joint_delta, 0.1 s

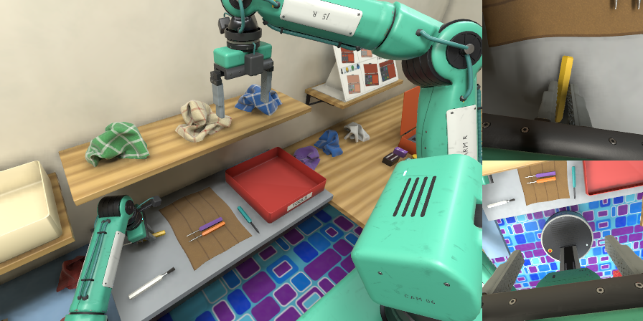R joints 155 9 -123 70 -27 102 -132, 500 -38 1346, 0 0 -100, 0 -100 0, 110. L joints 60 34 -48 85 71 -93 -67, 695 207 862, 13 -31 -94, -95 23 -20, 15. Torso joints 545. Base. Camera 65 281 1605, 64 -46 -61, -59 -81 -1

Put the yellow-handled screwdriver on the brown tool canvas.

L494508503535505487534492 B500500500
